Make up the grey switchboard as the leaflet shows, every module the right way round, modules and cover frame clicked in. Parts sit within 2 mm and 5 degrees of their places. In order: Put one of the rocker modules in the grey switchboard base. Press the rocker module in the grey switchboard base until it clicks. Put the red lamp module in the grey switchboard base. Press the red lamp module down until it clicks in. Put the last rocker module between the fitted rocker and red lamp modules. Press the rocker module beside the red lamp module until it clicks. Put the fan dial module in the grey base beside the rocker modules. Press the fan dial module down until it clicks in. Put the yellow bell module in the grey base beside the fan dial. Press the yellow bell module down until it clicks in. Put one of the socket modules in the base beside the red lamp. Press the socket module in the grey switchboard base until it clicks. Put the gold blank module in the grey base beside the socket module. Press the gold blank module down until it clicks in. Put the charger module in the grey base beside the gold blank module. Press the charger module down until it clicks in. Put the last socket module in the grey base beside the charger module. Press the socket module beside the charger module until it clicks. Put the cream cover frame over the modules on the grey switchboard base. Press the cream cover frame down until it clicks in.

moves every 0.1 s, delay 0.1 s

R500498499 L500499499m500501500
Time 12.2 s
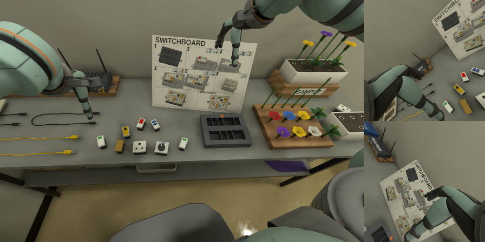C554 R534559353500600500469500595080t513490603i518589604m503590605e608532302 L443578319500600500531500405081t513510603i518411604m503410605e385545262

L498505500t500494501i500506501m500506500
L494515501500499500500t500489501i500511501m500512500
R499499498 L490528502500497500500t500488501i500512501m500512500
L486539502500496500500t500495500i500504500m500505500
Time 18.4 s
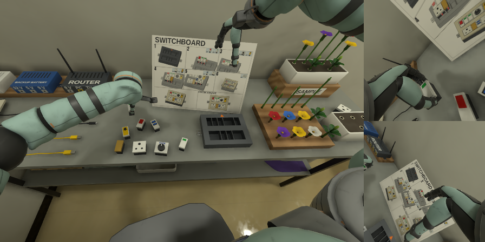C554 R534559352500600500469500595080t513490603i518589604m503590605e608532301 L454619353482598494529500404040t513487605i517435605m503435605e414572280

hold
Lt500478495i500514497
hold
B499497498
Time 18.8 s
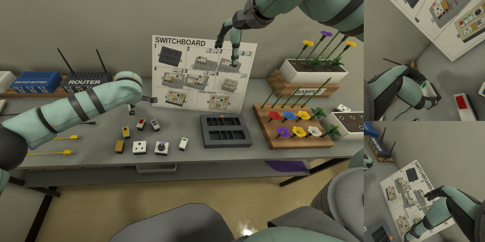C554 R534559352500600500469500595080t513490603i518589604m503590605e608532302 L454619353483598495529500404040t513487604i517435605m503435605e414572280

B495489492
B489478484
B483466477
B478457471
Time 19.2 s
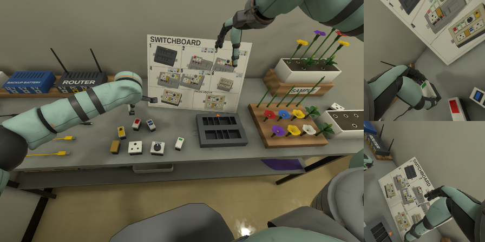C554 R534559352501600500469501595080t513490603i518589604m503590605e611532301 L455620352484599495529500404039t512487604i517436605m503435605e417572280

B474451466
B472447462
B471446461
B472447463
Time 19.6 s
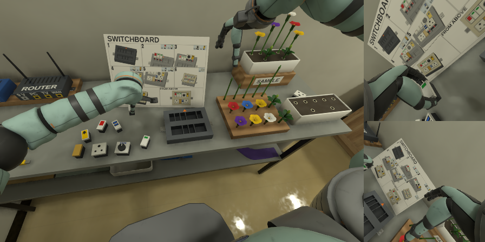C554 R534559352500600500469500595080t513490603i518589604m503590605e612532299 L454619352483598495529500404039t512487604i517436605m503435605e418572281

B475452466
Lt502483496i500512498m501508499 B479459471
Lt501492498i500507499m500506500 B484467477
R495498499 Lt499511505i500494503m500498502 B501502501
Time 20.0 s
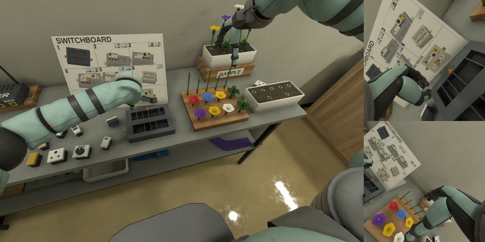C554 R533559352499600500469500595080t513490603i518589604m503590605e606532302 L453619353482598495529500404007t513466600i517450603m503443603e412572280

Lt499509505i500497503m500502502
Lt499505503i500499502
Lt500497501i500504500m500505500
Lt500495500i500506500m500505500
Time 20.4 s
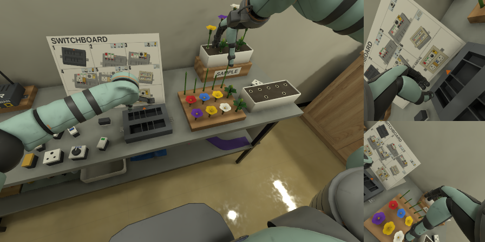C554 R533559352502600499469501595080t513490603i518589604m503590605e612532301 L454621353485599495530499404012t513472604i517449605m504447605e418572279

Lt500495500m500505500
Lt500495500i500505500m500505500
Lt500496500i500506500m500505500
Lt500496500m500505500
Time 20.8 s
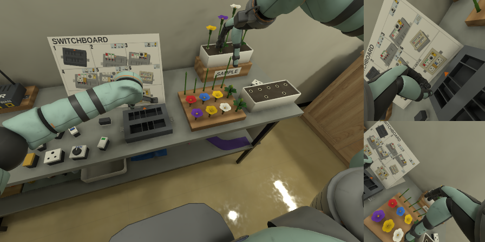C554 R533559353499600500469500595080t513490603i518589604m503590605e606532302 L453619353482598495529501404000t513466605i517455606m504453605e411572281

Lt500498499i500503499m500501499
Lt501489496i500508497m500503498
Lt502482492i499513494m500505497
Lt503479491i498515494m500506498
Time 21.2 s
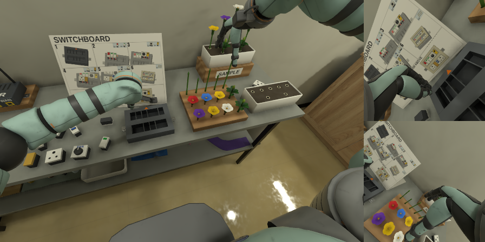C554 R534559352500600500469500595080t513490603i518589604m503590605e609532301 L454620353483598495529500404000t513464604i518457605m504456604e415572280

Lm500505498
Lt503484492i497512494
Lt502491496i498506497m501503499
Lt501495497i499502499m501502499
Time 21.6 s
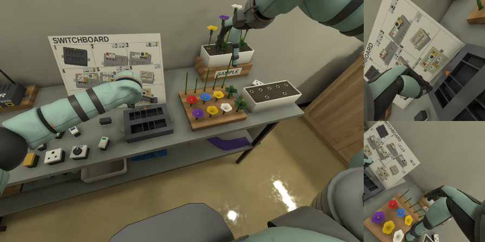C554 R534559353500600500469500595080t513490603i518589604m503590605e608532302 L454619353483598495529500404000t511459603i519462604m503457604e414572280

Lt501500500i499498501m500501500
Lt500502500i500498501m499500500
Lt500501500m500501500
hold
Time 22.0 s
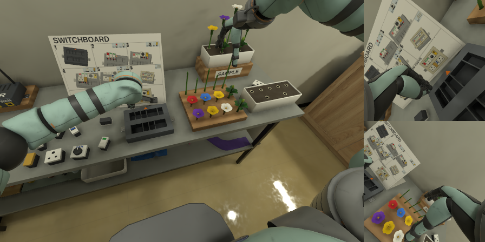C554 R534559352500600500469500595080t513490603i518589604m503590605e608532301 L454619353483598495529500404000t511461603i519459605m503456605e414572280

hold
L487498499501500496500t501502500i500498501m500499500
L475498500503501490500t500511501i502490502m499491501
L467499501505501482500t500521501i501480502m499483501
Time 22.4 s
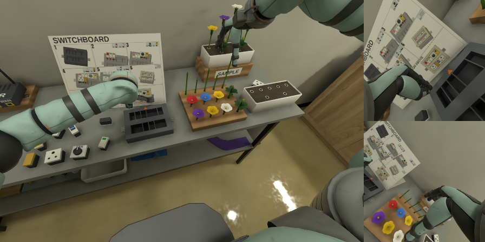C554 R534559352500600500469500595080t513490603i518589604m503590605e608532301 L450619353487599496529500404000t510462603i519459605m503456605e411572279

L464500500506502476500t500523501i502478501m500482500
L464500499507502474500t501515500i500484499
L465500497508502473500i499492498
L467502494508502473500t501502500i498497499
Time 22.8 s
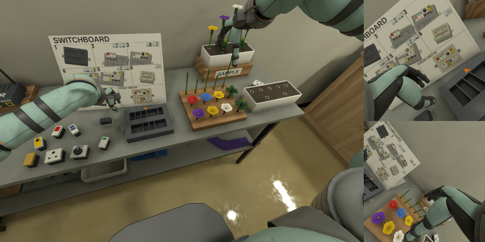C554 R534559352500600500469500595080t513490603i518589604m503590605e609532301 L435620354528596507526499403036t511485604i520436606m503436606e392577263

L470505489507502473500
L475508482506501473500i499500500
L480510478506501475500
L487511483505501483500t501499501i499501500m501501500
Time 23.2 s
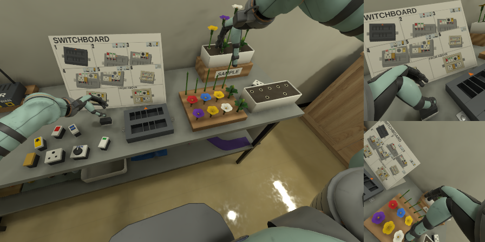C554 R534559353500600500469500595080t513490603i518589604m503590605e609532302 L425623347562577514523499403037t512486604i519436606m503436606e384584247

L495510491502501492500
L500507496501500496500
L501503498
hold
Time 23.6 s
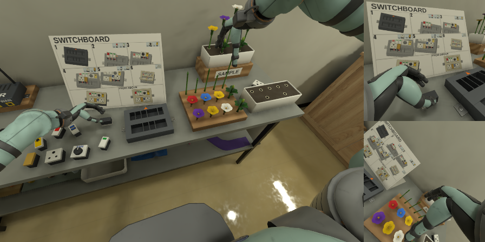C554 R534559353500600500469500595080t513490603i518589604m503590605e608532302 L423627345569571516523500403036t512485605i518436606m504437606e384588243

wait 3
L501498499
hold
L501498499
hold
hold
L501503499
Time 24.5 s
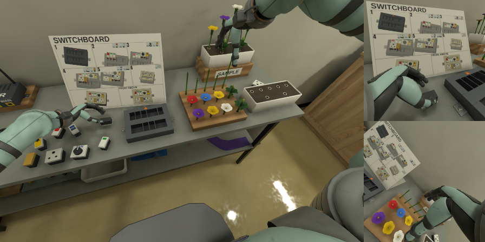C554 R534559353500600500469500595080t513490603i518589604m503590605e608532302 L424626345569571516523500403035t512485605i518436606m504437606e384588243

L502508499500501500500
L502512499
L501513499t500497500i500504500m500503500
L500510499t501496499i500504499m500502499
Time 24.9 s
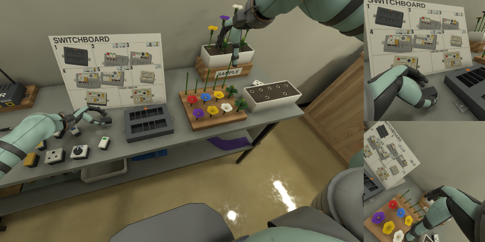C554 R534559353500600500469500595080t513490603i518589604m503590605e608532302 L424631345569571515522500402035t512485605i518437606m504437606e385590243

L499506499t501490498i500508498m500504499
L500502499t500499500i500502500m500501500
L501500499t500494499i500505499m500503499
Lt500502501i500498501m500501501
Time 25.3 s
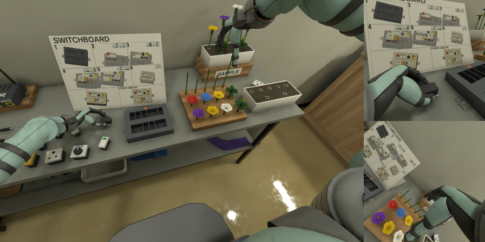C554 R534559353500600500469500595080t513490603i518589604m503590605e608532302 L424634345569571515522500402025t513479604i518443605m504440605e387592244

Lt500497500i500502500m500501500
L500498499t500501501i500500501m500501501
Lt500496500i500504500m500505500
Li500505500
Lt500496500i500506500m500506500
Lt500499500i500502500m500501500
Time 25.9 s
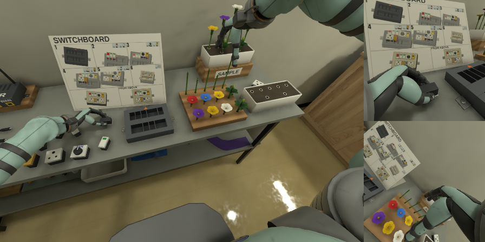C554 R534559353500600500469500595080t513490603i518589604m503590605e608532302 L424634345569571515522500403019t513476604i518445606m504445606e387592244

Lt501490498i500505498m500502499
Lt501482494i499510496m500504497
Lt502479492i499513495m500506497
hold
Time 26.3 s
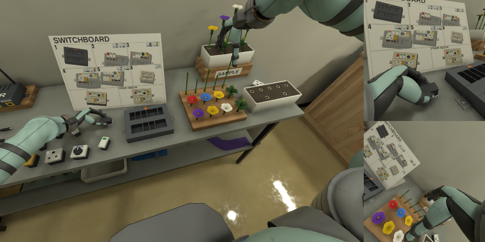C554 R534559353500600500469500595080t513490603i518589604m503590605e608532302 L424634345569571515522500403016t513475605i518447605m504446605e387592244

L500496499t502480493i499514495m500508498
L500492499
L500487499
L501482499
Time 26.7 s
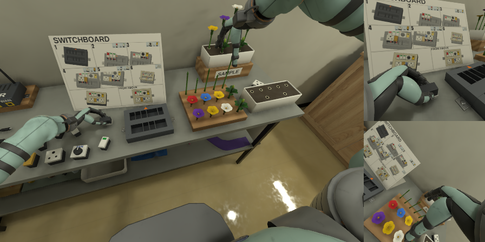C554 R534559353500600500469500595080t513490603i518589604m503590605e608532302 L424633345569571515522500403016t513475604i517447605m503446605e386591244

L500484499
L500491499
hold
hold
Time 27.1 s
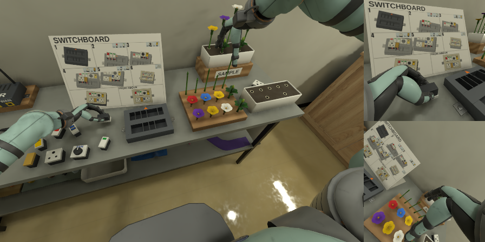C554 R534559353500600500469500595080t513490603i518589604m503590605e608532302 L424627345569571515522500403016t513475604i517447605m503446606e384588244

hold
L500499499497500511500
L498499499495500522500
L498498499494499526500
L498498500494499526500
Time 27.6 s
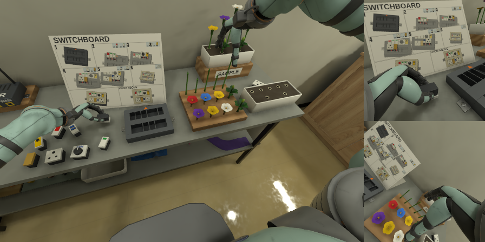C554 R534559353500600500469500595080t513490603i518589604m503590605e609532302 L423628345556582512522499403016t513475604i517447605m503446606e383584246

L499499500494499526500
L501499500494499526500
L505498500494499526500
L508497500494500526500
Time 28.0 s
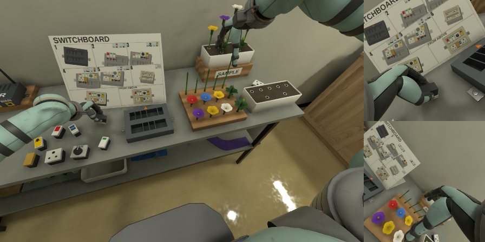C554 R534559353500600500469500595080t513490603i518589604m503590605e608532302 L422629345520598505524500403015t513475604i517447605m503446606e385579253

L508497500493500526500
L508497500493499526500
L509497500493499525500
L509498500493499525500e529497526
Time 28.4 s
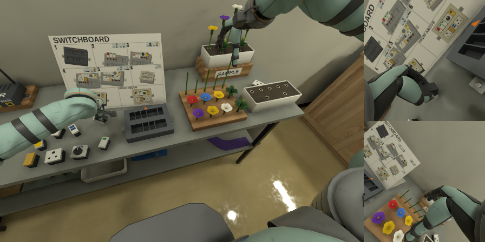C554 R534559353500600500469500595080t513490603i518589604m503590605e608532302 L423628345481598495525500403015t513475604i517447605m503446606e393577264

L509500499493499526500e532498525
L509501499493500526500
L510503500494500523500
L509507499495499519500
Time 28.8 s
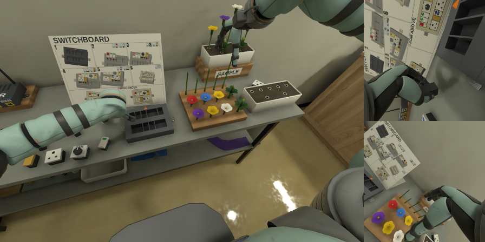C554 R534559353500600500469500595080t513490603i518589604m503590605e608532302 L426628346445582485526500404015t513475604i517447605m503446606e406576275

L506510498497500511500t501480493m500507497
L502510498
L500507498
hold
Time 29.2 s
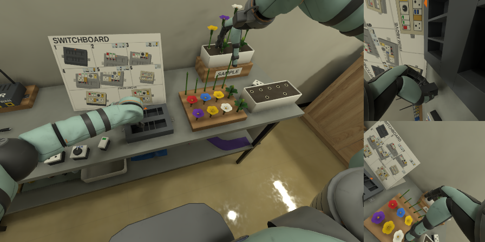C554 R534559352500600500469500595080t513490603i518589604m503590605e608532301 L428632346431570481526500404015t513475604i517447605m503447605e416580278

L499500499
hold
hold
hold
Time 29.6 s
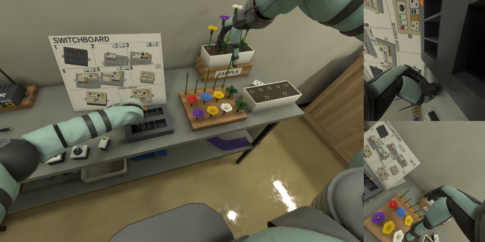C554 R534559352500600500469500595080t513490603i518589604m503590605e608532301 L428633346431570481526500404015t513475604i517447605m503447605e416580278

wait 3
L499499498
hold
hold
L499498498
hold
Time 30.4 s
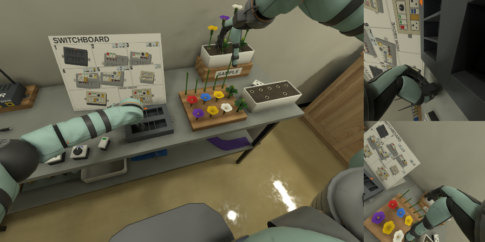C554 R534559352500600500469500595080t513490603i518589604m503590605e608532301 L428633346431570481526500404015t513475604i517447605m503447605e416580278

Lt500480493
L500500499
L500502499
L499502499
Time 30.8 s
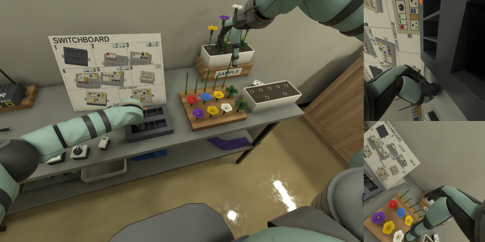C554 R534559353500600500469500595080t513490603i518589604m503590605e608532302 L428633346431570481526500404015t512475604i517447605m503446605e416580278

L499501499
hold
hold
hold
Lt501490497i501507498m500504498
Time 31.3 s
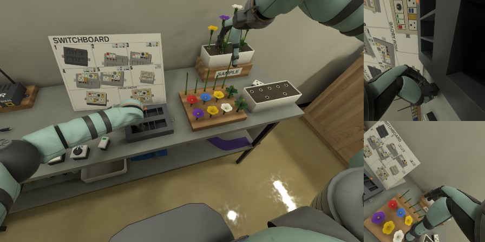C554 R534559352500600500469500595080t513490603i518589604m503590605e608532301 L428634346431570481526500404016t511475604i517447605m503446605e416581278

Lt501500500i500501500m500501500
Lt500501500i500499500m500499500
Lt500501500i499498500m500498500
Lt500501500i499498500m500497500
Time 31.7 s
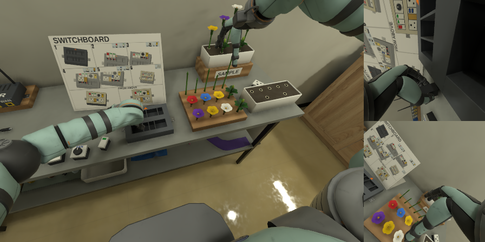C554 R534559353500600500469500595080t513490603i518589604m503590605e608532301 L428634346431570481526500404019t512477604i517446606m503445606e416581278

Lt500502500i500497500m500497500
Lt500508500i500492500m500492500
Li501493500
Lt501505500
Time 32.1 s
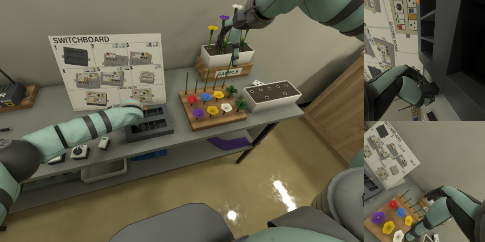C554 R534559353500600500469500595080t513490603i518589604m503590605e608532301 L428634346431570481526500404032t512483604i517438606m503438606e416581278

Lm501499500
hold
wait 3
L498494498502499494500
L497489498504499487500
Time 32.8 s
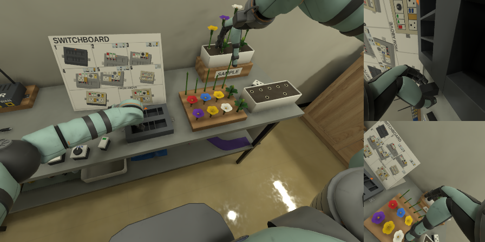C554 R534559353500600500469500595080t513490603i518589604m503590605e608532301 L428634346431570481526500404035t512485604i517437606m504436606e416581278

L497487498505500482500
L496488498506500480500e473490489
L495489497506500478500
L496490498506500477500
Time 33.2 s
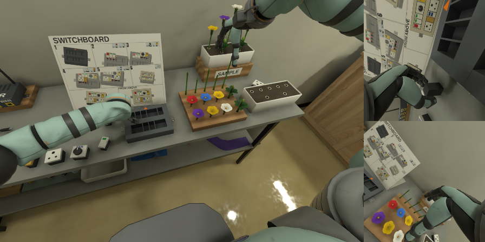C554 R534559352500600500469500595080t513490603i518589604m503590605e608532302 L427630345455588488527501404035t512485604i517437606m504437606e402577272

L496491498507500475500
L495491497507500474500
L494492497507500474500
L494494497507499474500
